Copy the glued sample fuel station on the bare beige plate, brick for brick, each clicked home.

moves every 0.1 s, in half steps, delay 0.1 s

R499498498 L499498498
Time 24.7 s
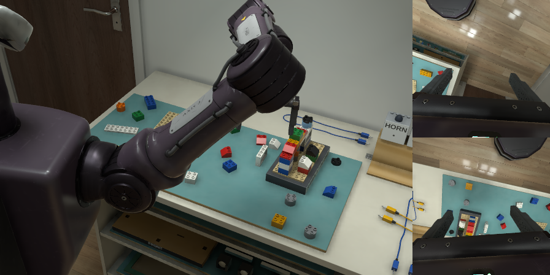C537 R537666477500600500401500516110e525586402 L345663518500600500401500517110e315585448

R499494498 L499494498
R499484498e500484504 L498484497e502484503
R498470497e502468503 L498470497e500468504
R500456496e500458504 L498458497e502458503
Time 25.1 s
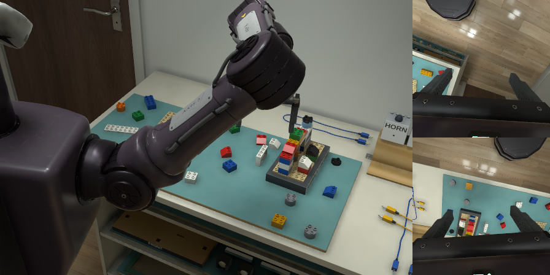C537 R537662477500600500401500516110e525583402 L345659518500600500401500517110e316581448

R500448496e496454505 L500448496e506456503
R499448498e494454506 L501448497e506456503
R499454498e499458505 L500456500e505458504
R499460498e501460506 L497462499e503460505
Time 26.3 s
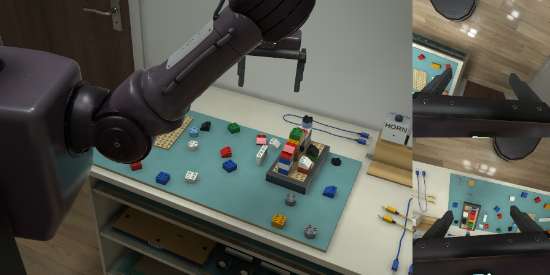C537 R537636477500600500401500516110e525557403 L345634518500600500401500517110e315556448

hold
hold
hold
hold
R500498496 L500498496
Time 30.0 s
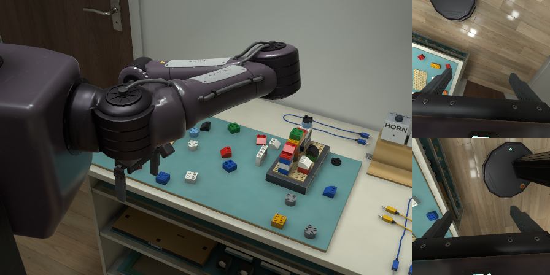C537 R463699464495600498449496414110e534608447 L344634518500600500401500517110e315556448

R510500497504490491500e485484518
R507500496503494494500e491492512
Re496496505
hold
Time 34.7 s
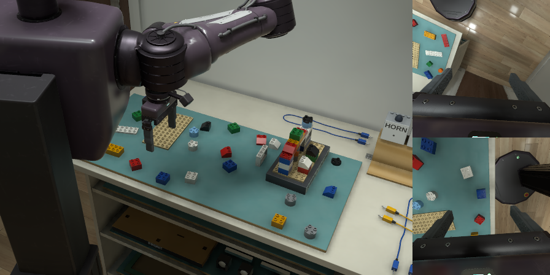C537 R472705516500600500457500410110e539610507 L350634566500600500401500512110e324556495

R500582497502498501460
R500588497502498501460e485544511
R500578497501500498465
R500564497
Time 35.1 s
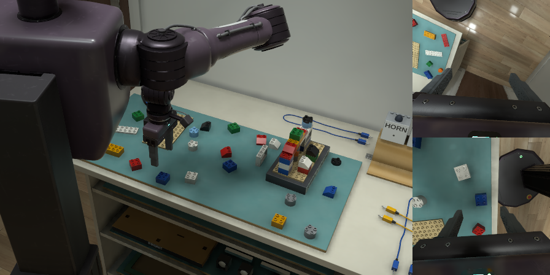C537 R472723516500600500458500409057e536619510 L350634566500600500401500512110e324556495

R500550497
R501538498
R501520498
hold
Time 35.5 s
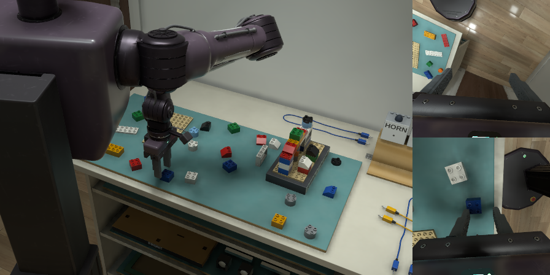C537 R472734516501600500458500409044e535625511 L350634566500600500401500512110e324556495

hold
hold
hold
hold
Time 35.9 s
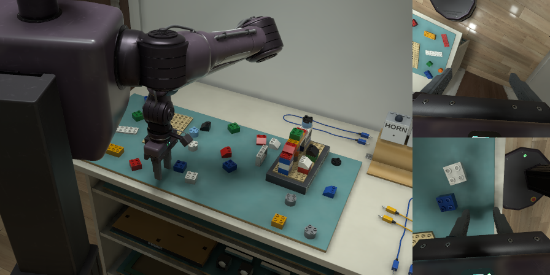C537 R472734516500600500458500409044e535625510 L350634566500600500401500512110e324556495

hold
R503484503
R508472506502498501500
R519470521502496501500
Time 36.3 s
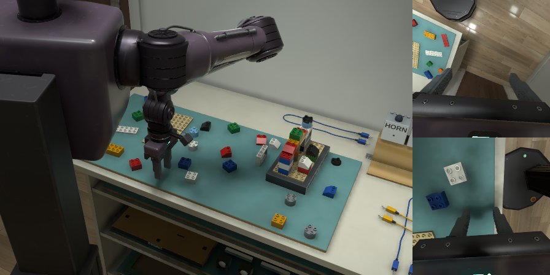C537 R472732517500600500458500409044e536623509 L350634566500600500401500512110e324556495

R533478536499492502500
R544488550500490500500e514476486
R548500554500488500500e511478491
R544510550500488500500
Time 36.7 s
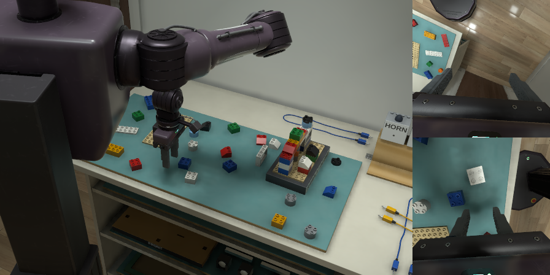C537 R480728526500600500464500407044e540617506 L350634566500600500401500512110e324556495

R536516541500490500500
R523524522
R512526510
R503518503
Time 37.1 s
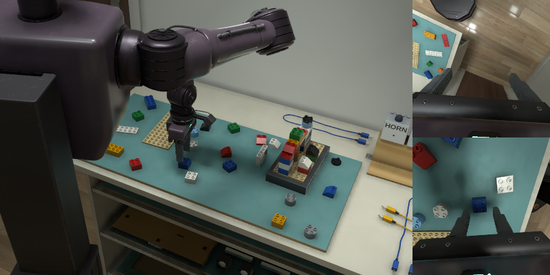C537 R486732533500600500470500405044e540619506 L350634566500600500401500512110e324556495

hold
hold
hold
R501506498
R501516498
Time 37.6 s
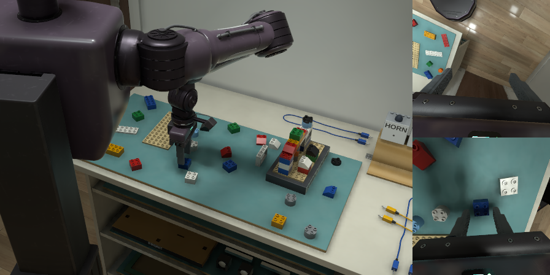C537 R486734534500600500469500405044e539619506 L350634566500600500401500512110e324556495

R500520497
R500518497
R500514497
R500510497500500500460
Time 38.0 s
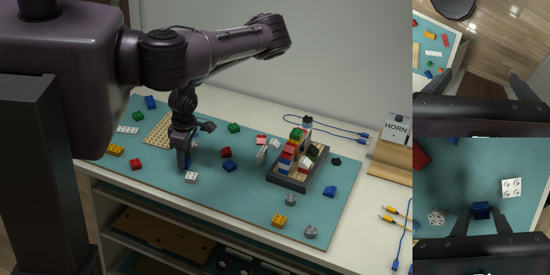C537 R487738534500600500469500405044e538622507 L350634566500600500401500512110e324556495

R501504498500500500460
R501500498500500500460
hold
hold
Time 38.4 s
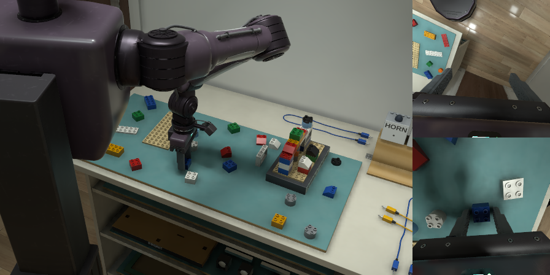C537 R487739534500600500469500405040e538622507 L350634566500600500401500512110e324556495

R500498497500500500467
R498496499
R496480502
R491462508
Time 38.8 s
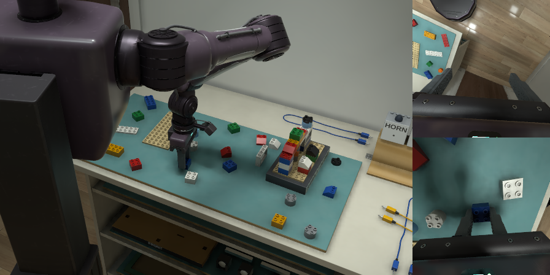C537 R486739534500600500469500405031e538621507 L350634566500600500401500512110e324556495

R475458526502502501500e483482520
R457466545500504500500e462486541
R436474566500506500500e442496556
R424480580500508500500e423506563
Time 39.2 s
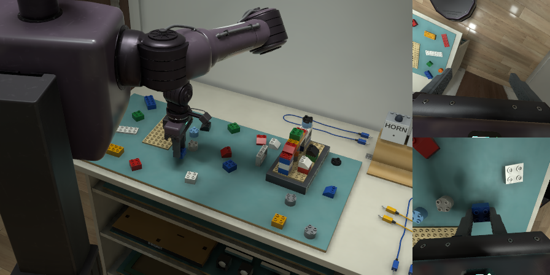C537 R479731541500600500467500405031e532619514 L350634566500600500401500512110e324556495

R423484579501510498500e420506558
R431490570501508498500
R446504554502506501500
R463518537
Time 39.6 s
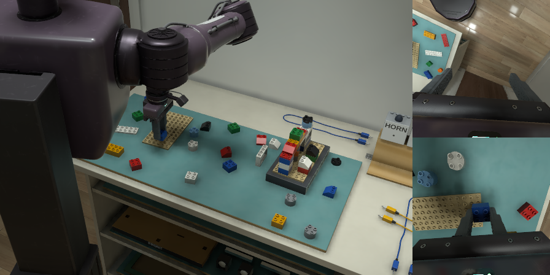C537 R463728558500600500462500408031e516621525 L350634566500600500401500512110e324556495

R482528521
R496532505
R503520497
R503506497
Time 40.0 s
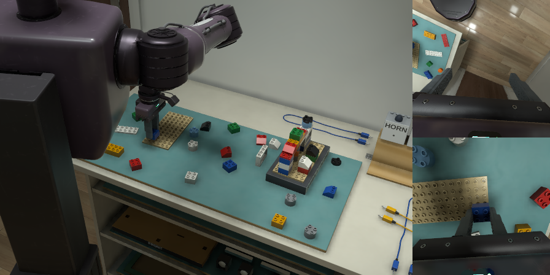C537 R460735562500600500461500408031e511625526 L350634566500600500401500512110e324556494

hold
R501498498
R501500498
R500506497
R498512496498500499500
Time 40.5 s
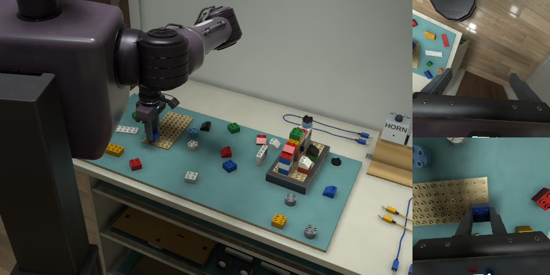C537 R460735562500600500461500408031e511625526 L350634566500600500401500512110e324556494

R500508497
R504502498
R503500500
R498500499
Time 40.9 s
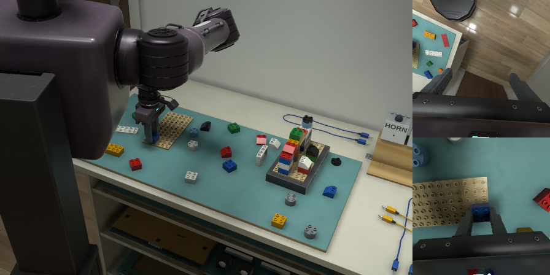C537 R459737562500600500461500408031e510626526 L350634566500600500401500512110e324556494

R498498496
R502498494
R504500495
R503504500
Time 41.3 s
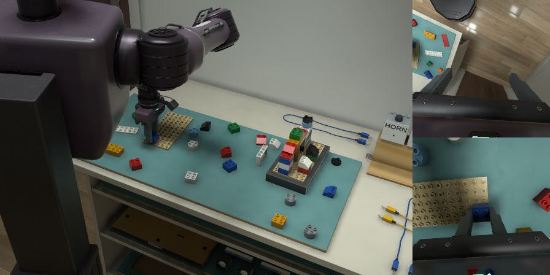C537 R459737562500600500461500408031e510626526 L350634566500600500401500512110e324556494

R503510500
R504516498
R503516497
hold
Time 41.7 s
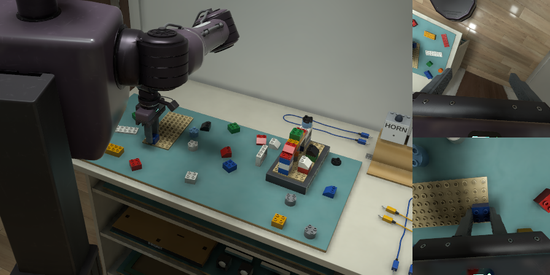C537 R459738562500600500461500408031e510627526 L350634566500600500401500512110e324556495

R503512497
hold
R503510497500500500510
R501506498500500500506
R501500498500500500512
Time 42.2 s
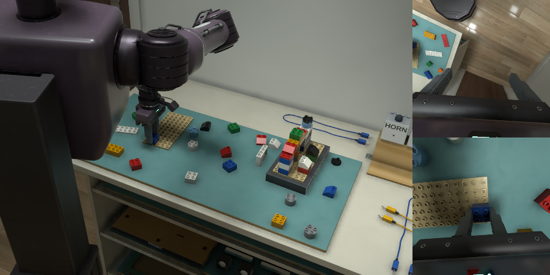C537 R459738562500600500461500408031e510627526 L350634566500600500401500512110e324556495

R501498498
hold
hold
R501494496
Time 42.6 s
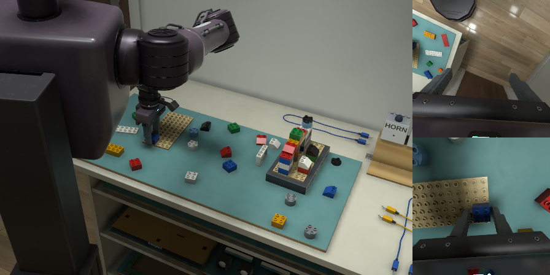C537 R459738562500600500461500408043e510627526 L350634566500600500401500512110e324556495

R501480498
R503464497e505476504
R512454489
R527456478
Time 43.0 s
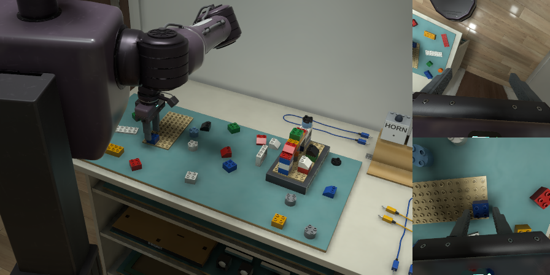C537 R460731561500600500461500408043e513622526 L350634566500600500401500512110e324556494

R546468461500494500500
R565482442500484500500
R582494428500476500500
R593500421500470500500e582476441
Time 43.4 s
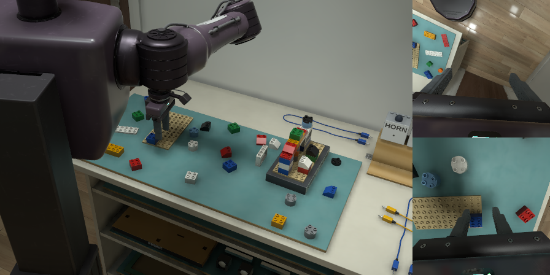C537 R471727552500600500468500405043e523618521 L350634566500600500401500512110e324556494

R597500417500466500500
R595500416499466502500e582492412
R597502414499468502500e582502394
R597500414500468500500e574508379
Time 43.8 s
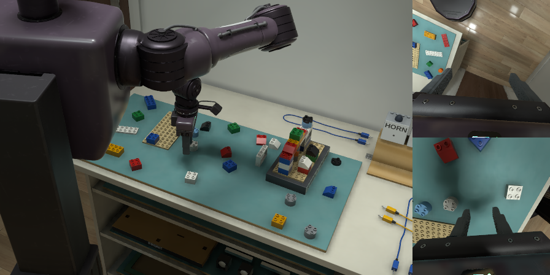C537 R494727532500600500496500400043e546615498 L350634566500600500401500512110e324556495

R595500416500466500500e560510370
R598502415498466499500e547508364
R600500417500466500500e529496364
R598500415500466500500
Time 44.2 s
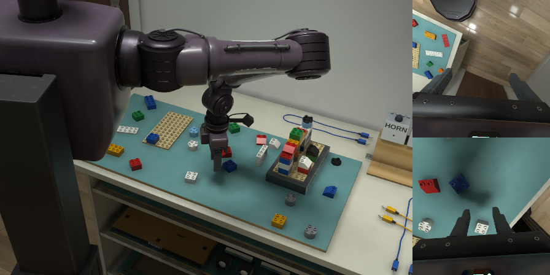C537 R516727514500600500521500402043e557615467 L350634566500600500401500512110e324556495

R594500417501466498500
R594500417501466498500
R595500416500466500500
R595500416498466499500
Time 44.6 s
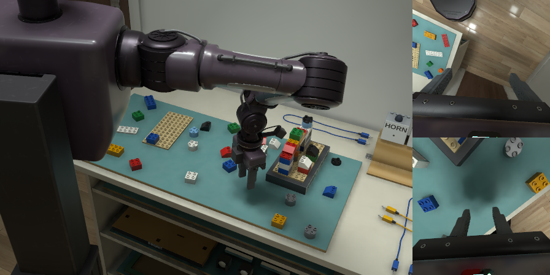C537 R537727496500600500545501411043e554613438 L350634566500600500401500512110e324556495

R597500417498466499500
R597500417500466500500
R594500420500466500500e474482447
R589500423501468498500e478484461
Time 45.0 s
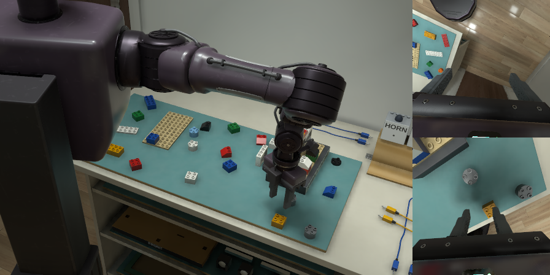C537 R556728480499600500564500423043e549609425 L350634566500600500401500512110e324556495

R574506434501478498500e488488480
R559514445500488500500e497496495
R538524467500494500500
R520530480
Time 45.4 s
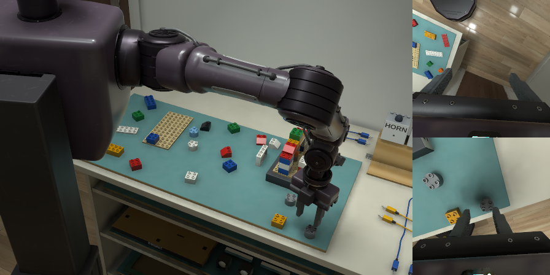C537 R572731466499600500574501433043e547607420 L350634566500600500401500512110e324556495

R506518492
R501504496
hold
R497498497
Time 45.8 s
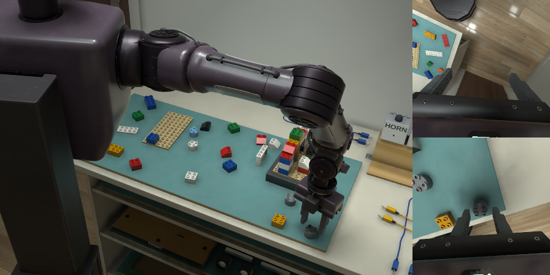C537 R573734465499600500575501433043e548608422 L350634566500600500401500512110e324556495

hold
hold
R497498500
R496498502
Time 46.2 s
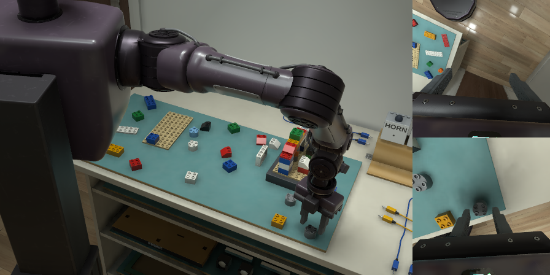C537 R573734465500600500574500433043e548608422 L350634566500600500401500512110e324556495

hold
hold
hold
R496508499
R496516499
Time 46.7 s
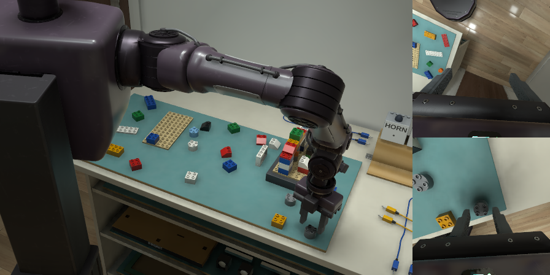C537 R572734465500600500574500433043e548608422 L350634566500600500401500512110e324556495

R497518500
R498518499
R497516497
R497510497501500498460
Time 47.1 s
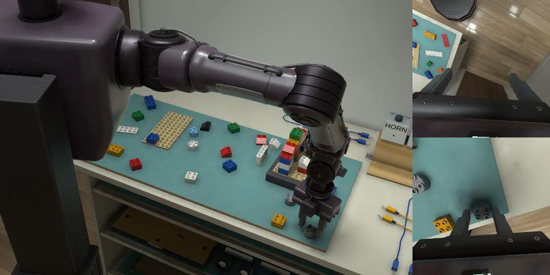C537 R572738466499600500575500433043e549609425 L350634566500600500401500512110e324556495

R497502497500500500460
R498498499500500500460
hold
R498498499500500500467
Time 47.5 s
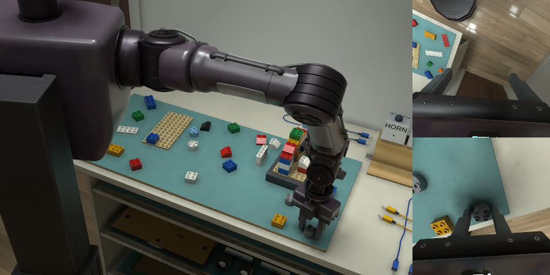C537 R572739465500600500574500433031e550609426 L350634566500600500401500512110e324556495

hold
R497496500
R495480503
R488462508e486496473
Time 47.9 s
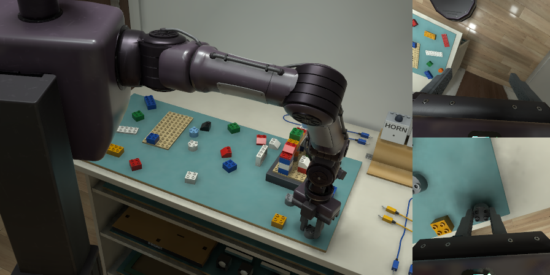C537 R572739466500600500574500433030e549609425 L350634566500600500401500512110e324556495

R471460525
R453466546500498500500
R433478567498494499500
R417488582500492500500
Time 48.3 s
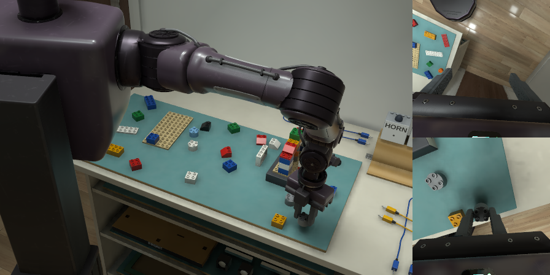C537 R565731473500600500575500434030e549609424 L350634566500600500401500512110e324556495

R411494590500492500500
R410494591500492500500e527520573
R410494591500492500500e527522586
R410494591500492500500
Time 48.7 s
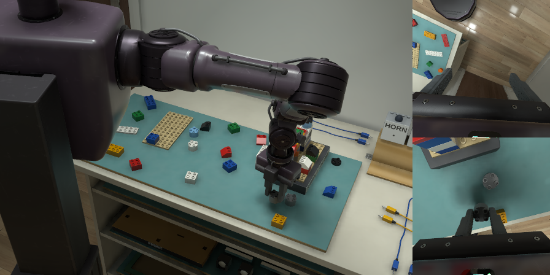C537 R545730493500600500579500439030e555612439 L350634566500600500401500512110e324556495

R410494591500492500500
R408494593502492501500
R408494593502490501500
R408494590500490500500
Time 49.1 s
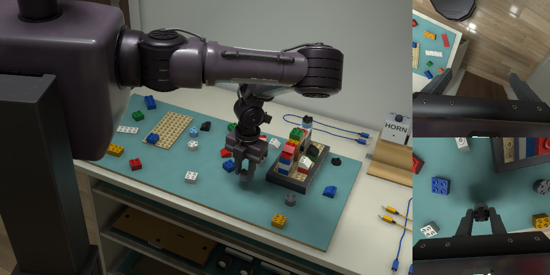C537 R526729514500600500583500444030e557616465 L350634566500600500401500512110e324556495

R408494593500492500500e470510634
R410494591500492500500e457506631
R410492591500492500500
R410494591500490500500
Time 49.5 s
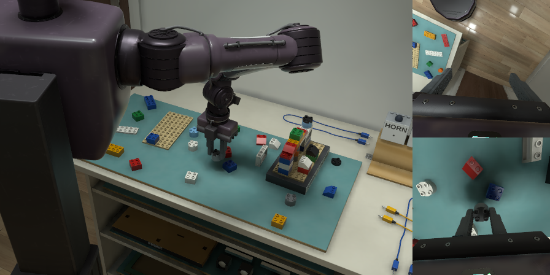C537 R506728535500600500586500450030e548618493 L350634566500600500401500512110e324556495

R410494591502490501500
R410494591503492500500
R410494591501492498500
R411494590500492500500e402506582
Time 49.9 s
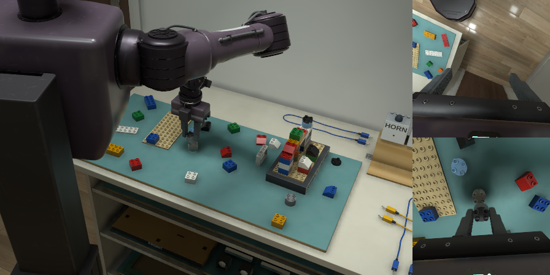C537 R486727556500600500590500456030e531621514 L350634566500600500401500512110e324556495

R419496583502492501500
R429500574503494500500
R446514554
R463526537502498501500
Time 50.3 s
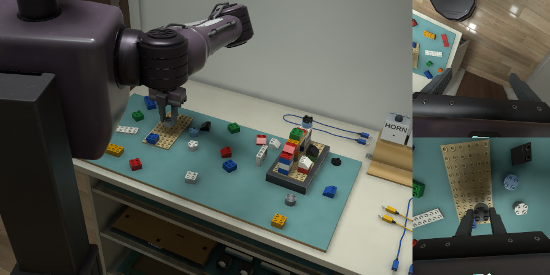C537 R469727573500600500592500460030e512623526 L350634566500600500401500512110e324556494

R483534520
R497532503
R503520497
R503506497
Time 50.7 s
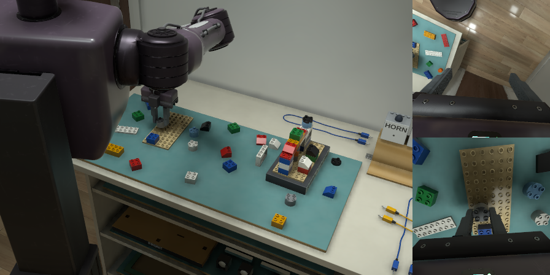C537 R465734577500600500592500461030e507627527 L350634566500600500401500512110e324556494

hold
hold
hold
hold
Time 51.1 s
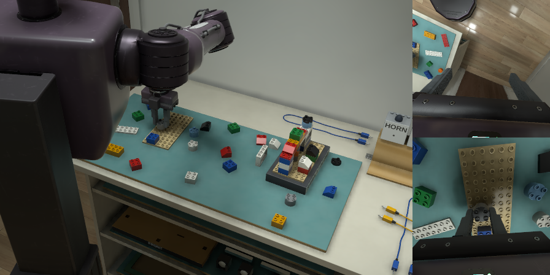C537 R465734577500600500592500461030e507627527 L350634566500600500401500512110e324556494

R504498495
R505498494
hold
R503498497
hold
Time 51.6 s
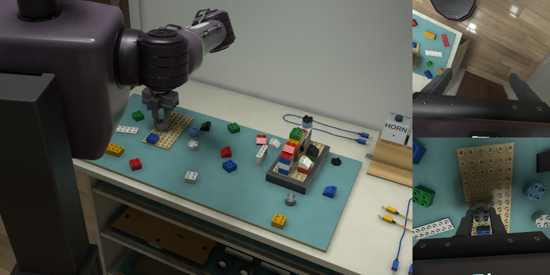C537 R466734577500600500592500461030e508627527 L350634566500600500401500512110e324556494

hold
R500506497
R500514497
R501512496
R502504494500502500500
R505500497
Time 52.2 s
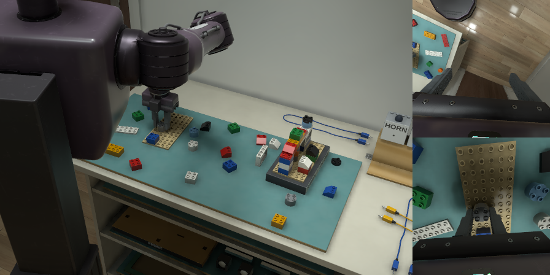C537 R466736577500600500592500461030e507629527 L350634566500600500401500512110e324556494

R504498501500500500500
R501498498
R497498495
R498500496
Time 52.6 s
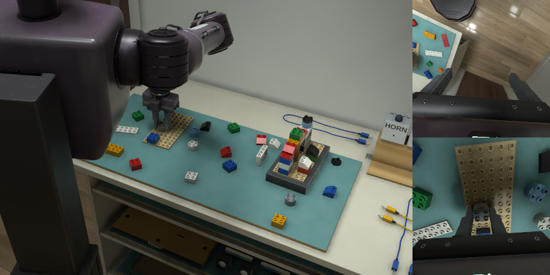C537 R466736577500600500592500460030e507629527 L350634566500600500401500512110e324556494

R503504497
R504510495
R504516495
R504516495
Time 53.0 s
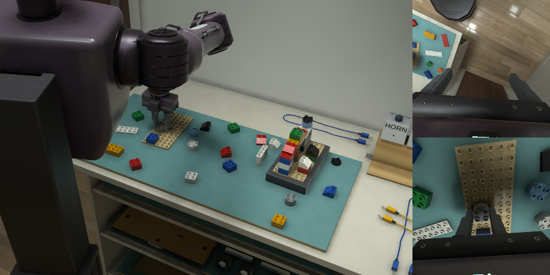C537 R465737577500600500592500460030e506629527 L350634566500600500401500512110e324556494

hold
hold
R504504495498500499510
R503498497498500499513
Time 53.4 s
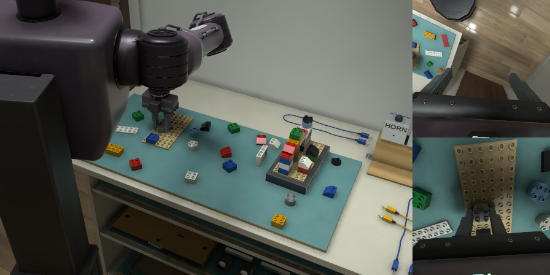C537 R465737577500600500592500460030e506629527 L350634566500600500401500512110e324556495

hold
hold
hold
R503494497
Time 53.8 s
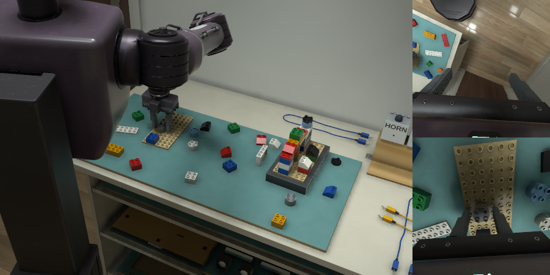C537 R466737577500600500592499460043e506629527 L350634566500600500401500512110e324556494

R501480498
R501464496
R497456485500502500500
R492458469502508501500
